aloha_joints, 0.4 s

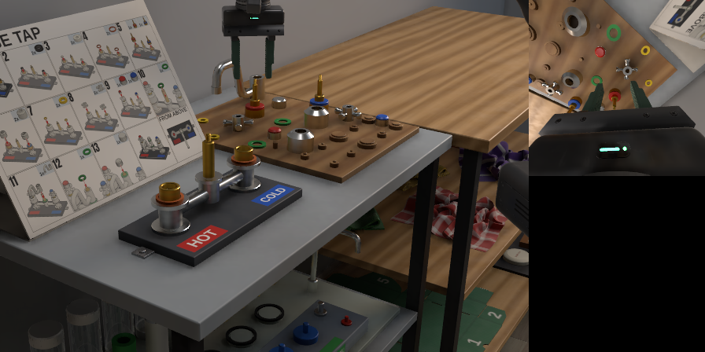R joints -52 55 56 0 70 -122, 503 472 127, 0 0 -100, 10 100 0, 49. Torso joints 476. Base. Camera -925 768 546, 89 -20 -40, -21 -98 1
[-0.916, 0.957, 0.972, 0.004, 1.214, -2.129, 0.45, 0.476, 0.000, 0.000, 0.000]

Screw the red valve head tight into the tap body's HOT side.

[-0.814, 1.061, 0.802, -0.002, 1.276, -2.887, 0.45, 0.476, 0.000, 0.000, 0.000]
